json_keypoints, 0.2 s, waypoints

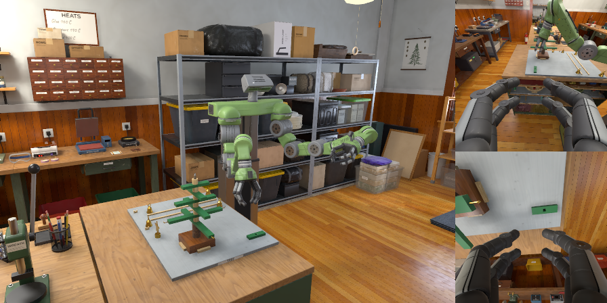R 593 -410 191, 28 -7 -96, 13 99 -4, 36, tips 18 -26 147, 18 26 147, -18 26 147, -18 -26 147. L 632 99 321, 3 -92 -39, -100 -3 0, 38, tips 18 27 147, 18 -27 147, -18 -27 147, -18 27 147. Base. Camera 1635 -1133 749, -83 49 -25, 51 86 0
{"right": {"points": [558.8, -401.0, 306.2, 589.0, -437.5, 192.5, 596.1, -381.9, 190.3], "thumb": [18.4, -26.2, 146.8], "index": [18.4, 25.9, 146.8], "middle": [-18.4, 25.7, 146.5], "ring": [-18.4, -26.1, 146.6]}, "left": {"points": [628.9, 209.0, 368.0, 603.1, 98.0, 320.7, 660.6, 99.6, 320.6], "thumb": [18.4, 26.9, 146.6], "index": [18.4, -26.7, 146.7], "middle": [-18.4, -27.1, 146.5], "ring": [-18.4, 27.1, 146.6]}, "base": [0.0, 0.0, 0.000]}

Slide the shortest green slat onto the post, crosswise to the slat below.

{"right": {"points": [569.7, -390.4, 293.6, 597.0, -432.9, 181.2, 590.9, -378.1, 172.8], "index": [18.4, 25.4, 146.8], "middle": [-18.4, 25.5, 146.6], "ring": [-18.4, -26.3, 146.5]}, "left": {"points": [628.7, 209.3, 368.0, 602.8, 98.2, 320.9, 660.5, 99.9, 320.7], "thumb": [18.4, 26.4, 146.7], "index": [18.4, -26.8, 146.6], "middle": [-18.4, -27.2, 146.5], "ring": [-18.4, 26.5, 146.6]}, "base": [0.0, 0.1, 0.000]}
